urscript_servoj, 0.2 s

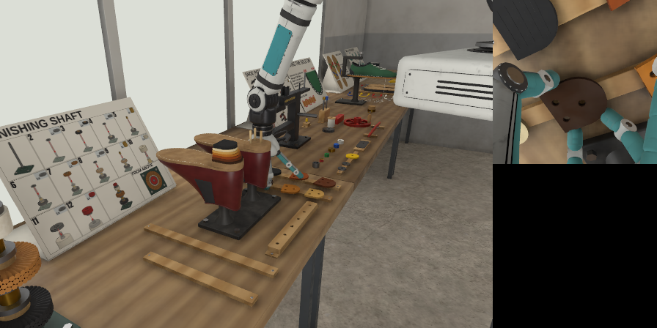R joints -10 67 88 0 24 -111, 600 93 19, 0 0 -100, -51 86 0, 59, tips 0 -38 147, 112 -37 130, 22 30 148, -22 30 147, -113 -36 129. Torso joints 836. Camera -109 771 464, 70 -61 -37, -66 -75 -1
servoj([-0.1706, 1.1750, 1.5359, -0.0036, 0.4256, -1.9376])
rq_move(159)
set_thumb([0.000, -0.038, 0.147])
set_index([0.112, -0.037, 0.130])
set_middle([0.022, 0.030, 0.148])
set_ring([-0.022, 0.030, 0.147])
set_little([-0.113, -0.036, 0.129])
set_torso([0.836])

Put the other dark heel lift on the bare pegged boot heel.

servoj([-0.1700, 1.1720, 1.5384, -0.0035, 0.4263, -1.9383])
rq_move(183)
set_thumb([0.000, -0.032, 0.144])
set_index([0.109, -0.036, 0.133])
set_middle([0.020, 0.026, 0.145])
set_ring([-0.019, 0.026, 0.144])
set_little([-0.109, -0.035, 0.132])
